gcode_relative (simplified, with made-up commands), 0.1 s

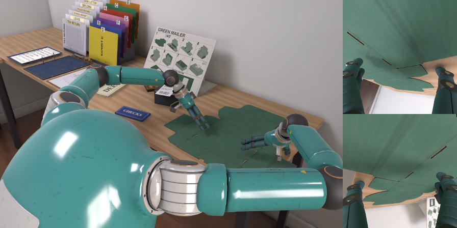R 642 -181 789, 33 47 -82, -64 75 18, 126, tips 0 -84 140, 12 83 142, -12 83 142. L 652 132 784, 33 -46 -82, 64 75 -17, 126, tips 0 85 140, 12 -83 142, -12 -83 142. Base. Camera -272 -544 1487, 63 58 -51, 68 -74 0

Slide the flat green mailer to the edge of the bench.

T1 G91 G1 X-0.5 Y0.3 Z-1.5
